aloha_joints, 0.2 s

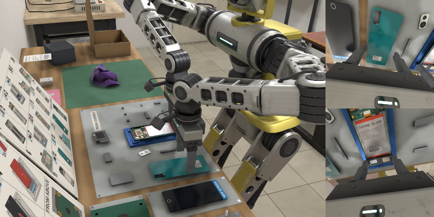R joints 112 1 -113 109 -75 63 -75, 306 48 30, 0 0 -100, -10 -100 0, 66. L joints 109 59 -115 124 -87 77 -127, 361 226 38, 0 0 -100, -16 -99 0, 81. Torso joints 360. Base. Camera 694 853 596, -34 -80 -50, -92 39 0
[1.894, 1.029, -2.003, 2.162, -1.516, 1.348, -2.212, 0.74, 1.950, 0.023, -1.970, 1.903, -1.308, 1.097, -1.303, 0.60, 0.360, 0.000, 0.000, 0.000]

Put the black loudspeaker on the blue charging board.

[1.894, 1.029, -2.004, 2.162, -1.516, 1.348, -2.212, 0.74, 1.950, 0.023, -1.970, 1.903, -1.308, 1.097, -1.303, 0.64, 0.360, 0.000, 0.000, 0.000]
